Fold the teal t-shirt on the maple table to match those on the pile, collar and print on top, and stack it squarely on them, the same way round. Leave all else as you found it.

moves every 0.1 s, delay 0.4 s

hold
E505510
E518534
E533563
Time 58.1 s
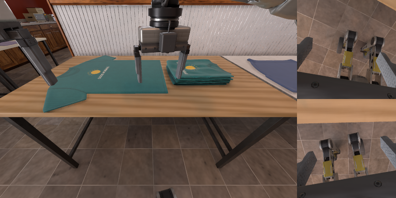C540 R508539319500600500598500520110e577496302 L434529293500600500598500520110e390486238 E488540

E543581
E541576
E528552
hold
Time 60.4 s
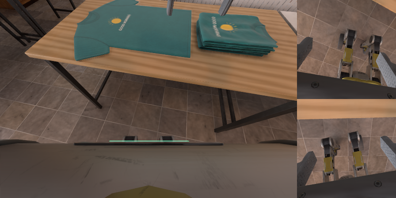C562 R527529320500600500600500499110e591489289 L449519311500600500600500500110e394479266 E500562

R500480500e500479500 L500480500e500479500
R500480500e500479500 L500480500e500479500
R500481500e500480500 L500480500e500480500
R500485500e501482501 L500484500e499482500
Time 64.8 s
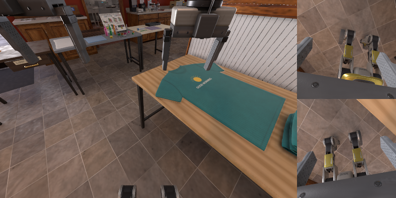C545 R526537316500600500600500499110e589494288 L449527306500600500600500500110e393485258 E500545

B500500548
B500500541
B500500532
B500500523
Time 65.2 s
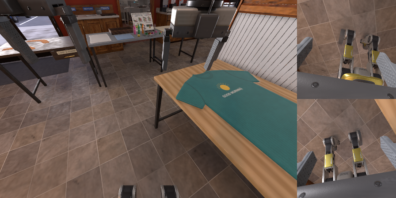C545 R527537316500600500600500499110e591494286 L449527306500600500600500500110e394485261 E500545

R501500500 L501500501 B500500514
B501500506
R501500500 B508500501
B520500499
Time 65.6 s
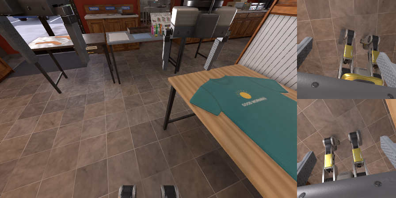C545 R527537316500600500600500499110e591494286 L449527306500600500600500500110e394485261 E500545

B533500499
L500501503 B545500500
B554500500
B560500500
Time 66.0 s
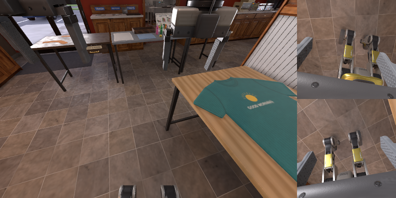C545 R527537316500600500600500499110e591495286 L449527306500600500600500500110e394485262 E500545

B563500500
B563500500
B559500500
B552500500
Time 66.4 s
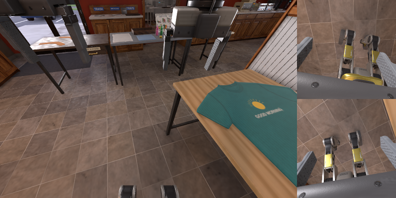C545 R527537316500600500600500499110e591494286 L449527306500600500600500500110e394484262 E500545

B544500500
B533500500
B520500500
R500499498
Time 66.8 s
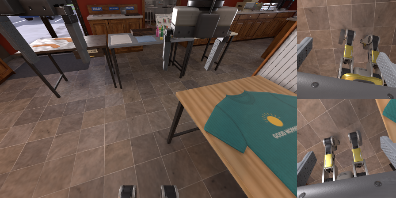C545 R527537316500600500600500499110e591494285 L449527306500600500600500500110e394484261 E500545

B500500495
B499500488
B500500480
B500500472
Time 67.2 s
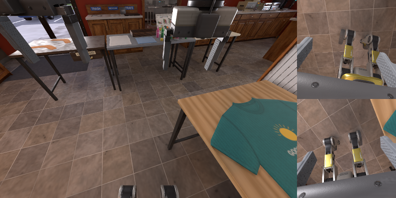C545 R527537316500600500600500499110e591494285 L449527306500600500600500500110e394484261 E500545

L501500500 B500500464
R501500499 B501500457
R501500500 B501500450
B500500444
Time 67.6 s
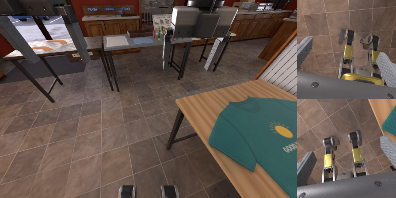C545 R527537316500600500600500499110e591494285 L449527306500600500600500500110e394484262 E500545

B500500438
B500500433
R501500500 B500500429
B500500425
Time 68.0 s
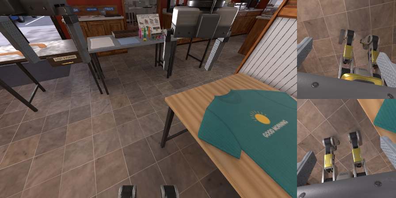C545 R527537316500600500600500499110e591494285 L450527306500600500600500500110e394484262 E500545

L501500500 B500500422
B500500419
B500500418
B500500417
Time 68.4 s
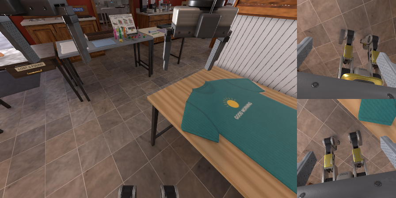C545 R527537316500600500600500499110e591494285 L450527306500600500600500500110e394484262 E500545

B500500417
B500500417
B500500419
B500500422
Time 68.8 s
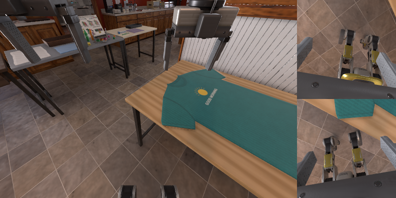C545 R527537316500600500600500499110e591495285 L450527307500600500600500500110e394484262 E500545

B500500425
B500500429
B500500433
B500500438
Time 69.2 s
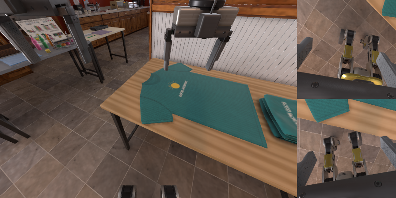C545 R527537316500600500600500499110e591495285 L450527307500600500600500500110e394484262 E500545

B500500444
R499500500 B500500451
L499500500 B500500457
B500500464
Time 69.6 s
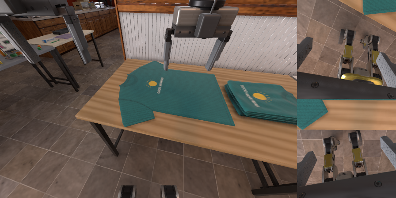C545 R527537316500600500600500499110e591495285 L450527307500600500600500500110e394484262 E500545

L499500499 B500500472
B500500480
R499500500 B500500488
hold
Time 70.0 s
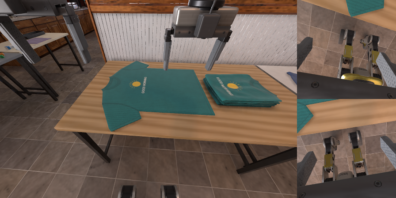C545 R527537316500600500600500499110e591494285 L450527307500600500600500500110e394484262 E500545

hold
R500501500500500500460 L499501500500500500460
R503504503500503500460 L498504503500497500460
R506508506500506500461 L497509507500494500460
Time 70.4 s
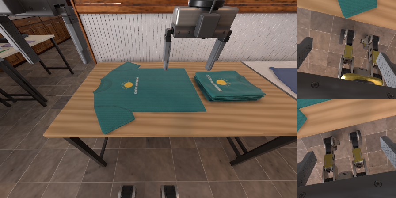C545 R527537316500600500600500499110e591494285 L449527306500600500600500500110e394484262 E500545

R509512509500508500500 L495515511500491500480
R512516512500511500500 L493519514500489500500
R514519514500514500500 L492522516500487500500
R516522516500515500500 L491524518500485500500
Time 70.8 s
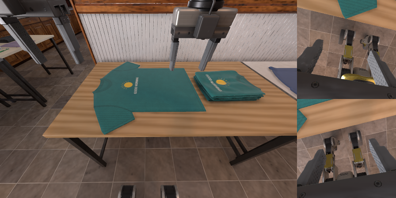C545 R528537316500600500600500498070e592495285 L449527307500600500600500501070e394485262 E500545

R516522516500515500500 L490526518500484500500
R516522516500515500500 L491526519501484500500e497512510
R515522516500515500500 L491525519501485500500
R516522516500515500500 L490525518500485500500
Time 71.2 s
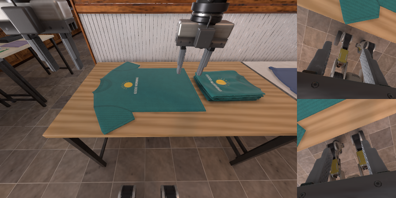C545 R532544321500600500598500482051e594498286 L446535313500600500599500517050e393487264 E500545

R516522516501515500500 L490525518500484500500e498515511
R516522515500516500500e504507500 L491525518500484500500e498517512
R515522516500516500500 L491525518500484500500
R515522516500515500500 L490525519501485500500
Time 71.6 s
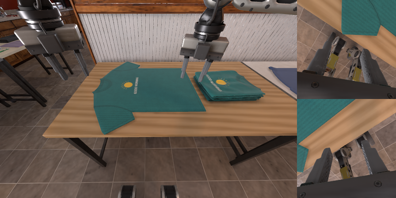C545 R539554328500600499592500460051e598503286 L442546321500600500592500540050e392492269 E500545

R516522516500515500500 L490526519501485500500e500515511
R516522516501515500500 L491526518500484500500e500517512
R516522516501515500500 L490526518500484500500
R516522516500515500500 L491525518501485500500
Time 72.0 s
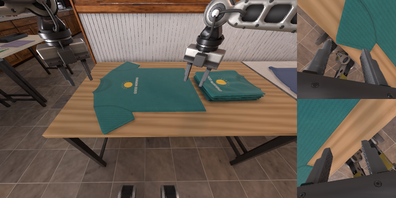C545 R546563335500600500580500439051e599507286 L438557328500600499579500561050e392498273 E500545

R516522516500515500500 L491525518500485500500
R515522516500515499500 L490525519500484500500
R515522516500515499500 L490525519501484500500e505516512
R515522516500515500500 L491525518501485500500e505517512
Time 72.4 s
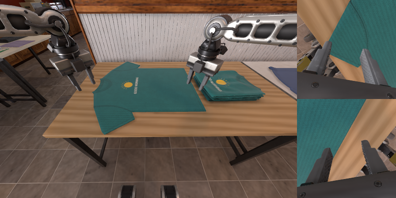C545 R553573342500600500564500423051e600511287 L434569337500600500563500578050e393504278 E500545

R516522516501515500500 L491525518500485500500e507515512
R516521516501515500500 L490525519500485500500
R516522516500515500500 L490526518500484500500
R515522515500515500500 L491525518501484500500
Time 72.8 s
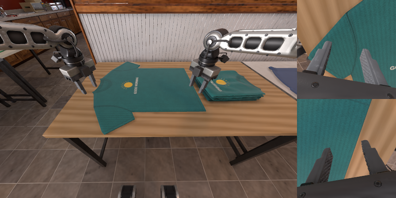C545 R560583349500600499545499411051e599516290 L430580345500600500543500590050e395509283 E500545

R514520514500514500500 L492523517501486501500
R513518513501512500500 L492520515500488501500
R509514510501510500500 L494516512500490500500
R507510507500507500500 L496511508501493500500
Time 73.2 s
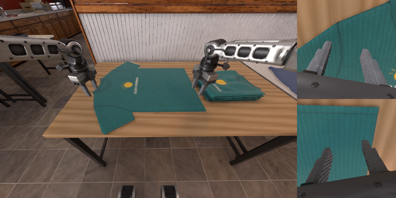C545 R567592356500600500523500403051e597522292 L425591353500600499521501598050e398516289 E500545

R504504504 L498505504
L499502501500499500500
hold
R500500500
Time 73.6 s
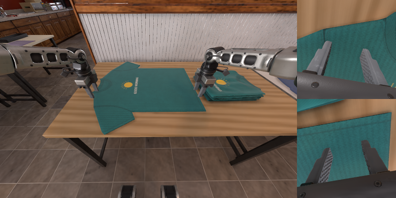C545 R572600361500600500505500400051e594527295 L422600359500600499502501600050e403522293 E500545

hold
R500502500 L500501500
R500504500500501500500 L500503501
R500506501 L500506501
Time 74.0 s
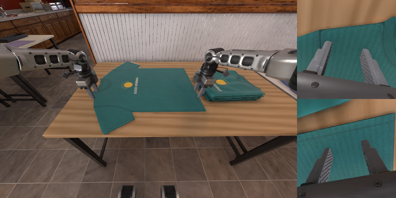C545 R573601362500600500502500400051e593528295 L422602360500600500498500600050e404524294 E500545

R501508501 L500508501
R501509501 L499509501
R501510501 L499510501
R500510501 L499511500
R500511501 L499510501
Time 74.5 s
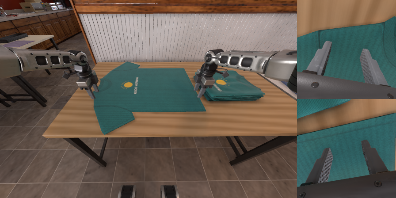C545 R573603362500600500501500400051e593529296 L422603360500600500499500600050e404524294 E500545

R501511501 L499510501
R501510500 L500511501
R501509500 L500510501
R501508501 L500508500
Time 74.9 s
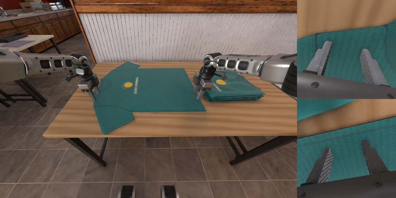C545 R574607363500600500501500400051e592531296 L421607361500600500499500600050e405527295 E500545

R500507501 L499506500
R500505500 L499504501
L500503500
L500502500
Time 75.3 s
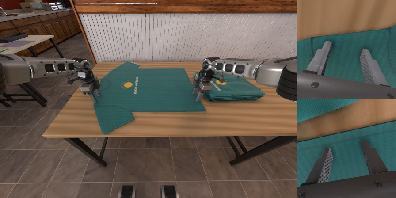C545 R574611363500600500501500400051e591534297 L421612361500600500499500600050e406530296 E500545

hold
hold
R500502500
R500503500500500500493 L500503500500500500494
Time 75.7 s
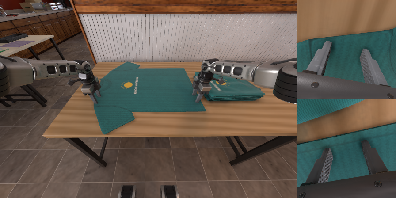C545 R574613363500600500501500400051e590535297 L421613361500600500499500600050e407531296 E500545

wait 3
R501502500500500500494 L500503499499500500493
hold
hold
R500503500500500499494 L499503499500500500494
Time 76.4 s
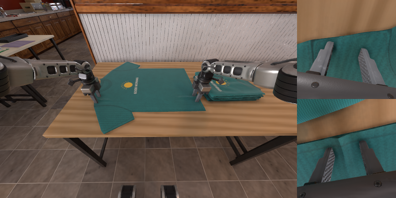C545 R574613363500600500501500400044e590535297 L421613361500600500499500600044e407531296 E500545

hold
hold
hold
R500502500499500500493 L499503499499500500494
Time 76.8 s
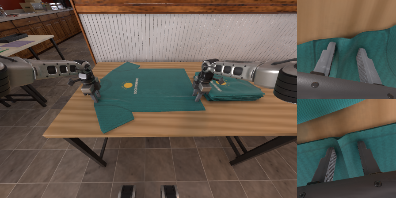C545 R574613363499600500501500400038e590535297 L421613361500600500499500600037e407531296 E500545

hold
hold
hold
R500503500500500500494 L500503500500500501494
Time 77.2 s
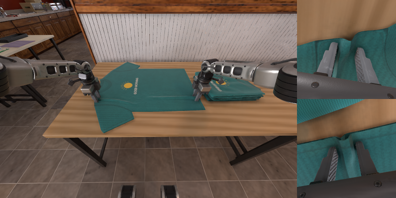C545 R574613363500600501501501400032e590535297 L421613361500600501499499600031e406531296 E500545

hold
hold
hold
R501502500500500500494 L499503499499500500494
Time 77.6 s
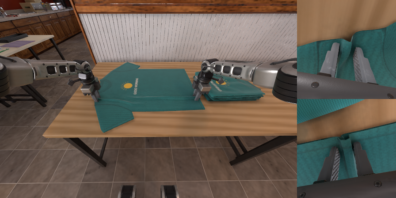C545 R574613364500600500501500400020e590535297 L421613361500600500499500600020e406531296 E500545

hold
hold
hold
R500503499499500500493 L499503499500500500493
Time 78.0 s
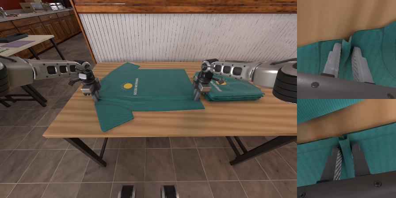C545 R574613364500600500501500400014e590535297 L421613362500600501499499600014e407531296 E500545

R500503499499500500493 L499503499500500500493
hold
hold
hold
hold
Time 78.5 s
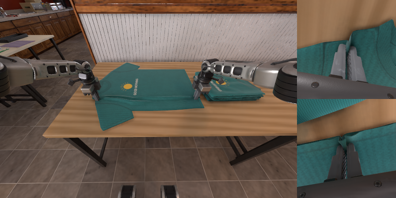C545 R574613364500600500501500400005e590535297 L421613361500600501499499600005e406531296 E500545

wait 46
R500498499 L499498499
R500494499 L499494499
R501487500500500500495 L500487500
R501481500 L500481500
R500477500 L500478500500500500495
R500476500e502483498 L500477500
R500475501e502483497 L500476500
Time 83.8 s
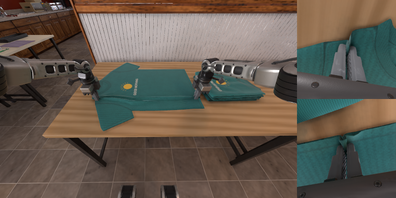C545 R574612363500600499501499400005e590534297 L421612361500600500499500600005e406530296 E500545

R500476500501500500500 L500475500
R500476499502500500500 L500476499501500500500
R500475499503500500500 L500475499503500500500
R500475499503500500500 L499475499503500500500e494483492
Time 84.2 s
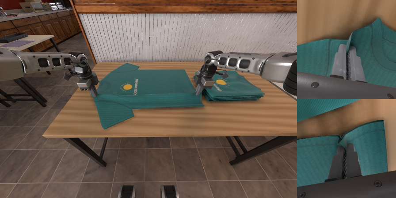C545 R574603363500600500501500400003e592529296 L421604361500600500499500600004e404525294 E500545

R500475499503500500500 L500475499503500500500
R500476498503500500500 L500475498503500501500
R501476497503500500500 L500476497503500501500
R501475497503500500500 L500476497503500500500
